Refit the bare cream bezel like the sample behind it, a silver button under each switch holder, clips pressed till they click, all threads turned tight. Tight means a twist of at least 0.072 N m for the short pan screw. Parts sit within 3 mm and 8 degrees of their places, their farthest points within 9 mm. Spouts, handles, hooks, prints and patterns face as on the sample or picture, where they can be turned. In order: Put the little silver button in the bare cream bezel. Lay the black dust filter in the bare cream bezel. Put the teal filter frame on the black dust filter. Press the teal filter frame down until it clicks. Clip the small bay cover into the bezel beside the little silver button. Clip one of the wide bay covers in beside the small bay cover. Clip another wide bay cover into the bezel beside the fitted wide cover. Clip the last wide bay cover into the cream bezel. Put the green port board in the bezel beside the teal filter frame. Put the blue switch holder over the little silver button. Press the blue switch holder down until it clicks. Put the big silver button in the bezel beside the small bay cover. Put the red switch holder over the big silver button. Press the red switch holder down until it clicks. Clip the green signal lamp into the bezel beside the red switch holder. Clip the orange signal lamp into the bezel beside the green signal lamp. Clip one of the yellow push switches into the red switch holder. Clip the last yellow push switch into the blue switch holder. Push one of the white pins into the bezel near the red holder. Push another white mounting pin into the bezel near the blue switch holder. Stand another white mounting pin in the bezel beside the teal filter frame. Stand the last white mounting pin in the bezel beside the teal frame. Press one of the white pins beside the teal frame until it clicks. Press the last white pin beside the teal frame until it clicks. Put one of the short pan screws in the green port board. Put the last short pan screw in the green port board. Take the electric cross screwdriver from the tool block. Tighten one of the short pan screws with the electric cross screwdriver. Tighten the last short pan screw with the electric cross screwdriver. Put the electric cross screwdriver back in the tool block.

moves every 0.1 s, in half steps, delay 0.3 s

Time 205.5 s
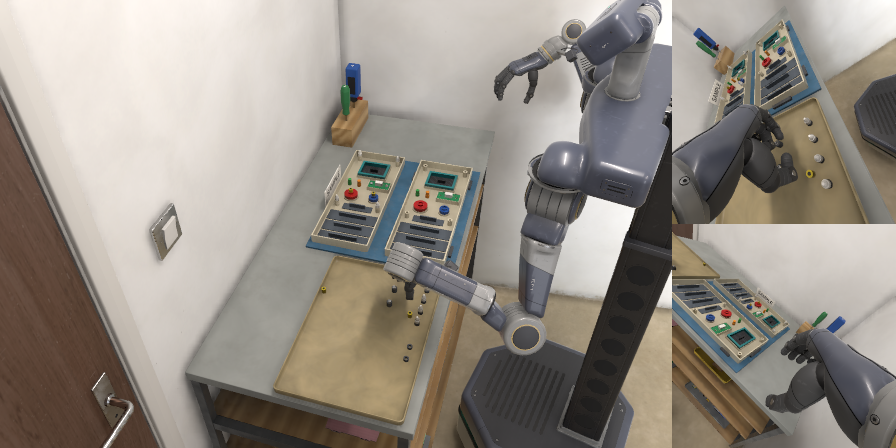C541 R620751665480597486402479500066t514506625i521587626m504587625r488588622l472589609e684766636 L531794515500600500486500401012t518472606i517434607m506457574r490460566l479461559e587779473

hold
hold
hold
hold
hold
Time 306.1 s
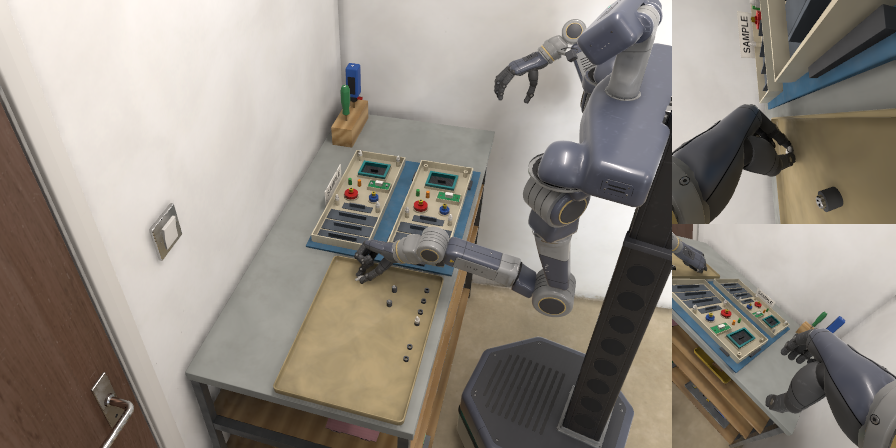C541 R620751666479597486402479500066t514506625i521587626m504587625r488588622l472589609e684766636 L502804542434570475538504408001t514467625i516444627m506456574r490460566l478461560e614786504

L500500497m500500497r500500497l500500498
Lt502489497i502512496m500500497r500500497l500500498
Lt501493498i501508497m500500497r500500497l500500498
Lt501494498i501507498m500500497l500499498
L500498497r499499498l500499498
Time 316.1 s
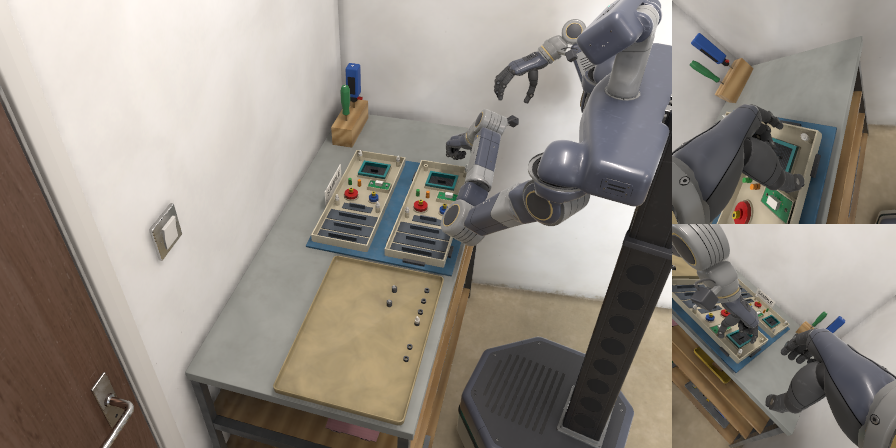C541 R620751666479597486402479500066t514506625i521587626m504587625r488588622l472589609e684766636 L581789634500600500543500410050t515497623i515406626m507457574r490460566l479461560e566765541

L464500394497498500500t500490496i501510494
L464500394i501510498
L464502394t501493499i501506499
L463502392499498502500t501494500i501505500e573532423
L464500394t500504500i500501500e594528438
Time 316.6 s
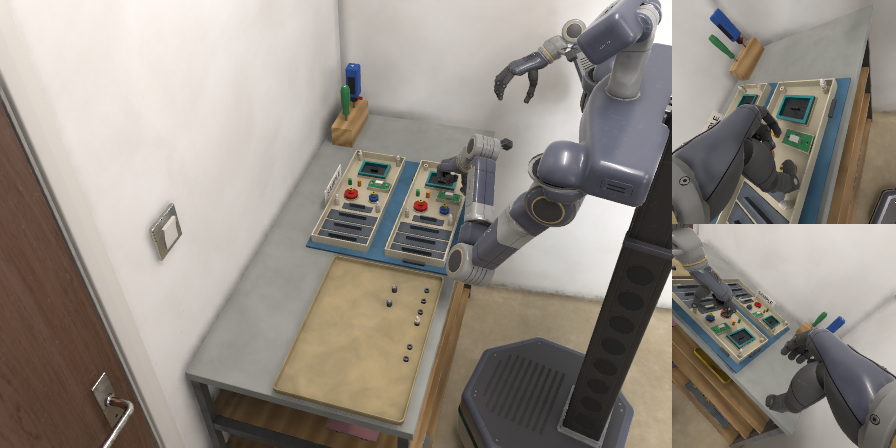C541 R620751666479597486402479500066t514506625i521587626m504587625r488588622l472589609e684766636 L571789607500600501545500411023t517479607i516426608m507457574r490460566l479461560e568777517

L464500394498498499500t500502499i501505499m500500498r500500498l500500498
L464502394t500499500i500502500m500500501r499500500l500501500
L464502394t500497500l500500501
L464502394499498502500t500499500r500500501l500500501
L464502394t500498499i500502499m500500499r500500499
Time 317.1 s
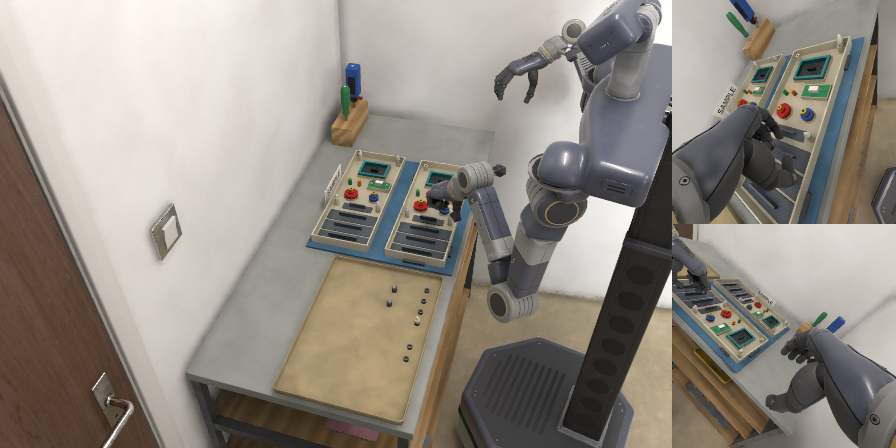C541 R620751665479597486402479500066t514506625i521587626m504587625r488588622l472589609e684766636 L561789578500600501547501412016t517476606i517434607m507457573r490460566l479461559e593786498

L464502394t500498500i500499500m499500500r501500500
L463502392t500498499i500502499m500500499
L463500392498498499500t501500501i500499501m500500501r500500501
L464500394
L463500395500498500500t500500501
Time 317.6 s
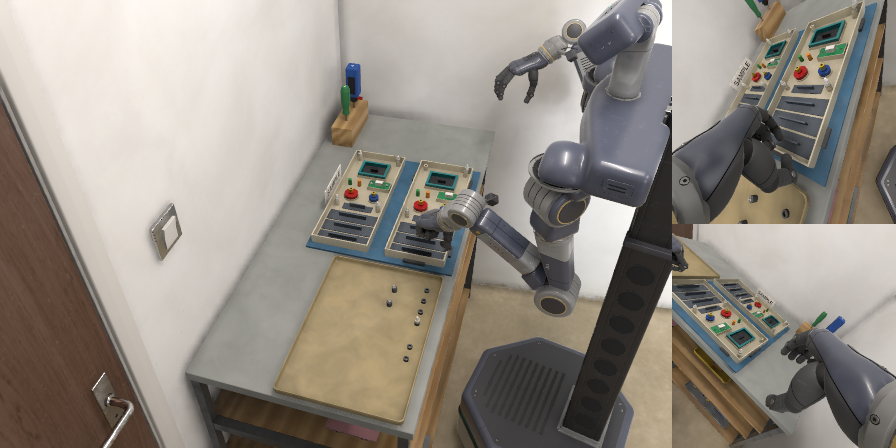C541 R620751666479597486402479500066t514506625i521587626m504587625r488588622l472589609e684766636 L551789551500600501548501412011t517472606i518436607m506457574r490460566l479461560e616785504

L463504395
L464510397498498499500
L466522401
L471534410499498502500
L481544439
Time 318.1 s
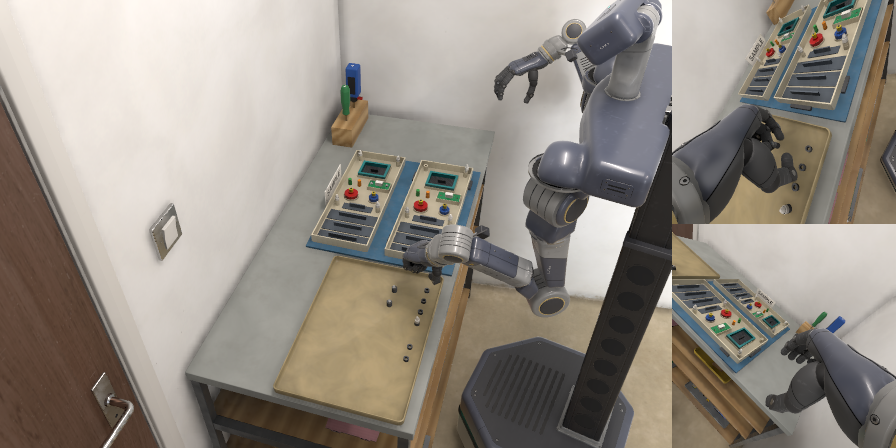C541 R620751666480597486402479500066t514506625i521587626m504587625r488588622l472589609e684766636 L540789522500600501549501413011t518472607i518435608m506457575r490460566l479461560e608787504

L490546465
L496530486
hold
hold
hold
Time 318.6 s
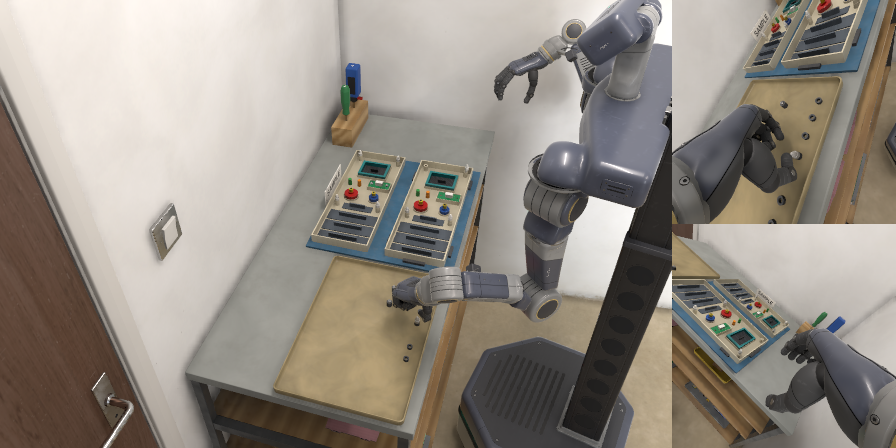C541 R620751665480597486402479500066t514506625i521587626m504587625r488588622l472589609e684766636 L533799503500600500550500414011t517472607i518435608m506457575r490460566l479461560e603787502

hold
L503512497
L503524497
L503526497
L501522498
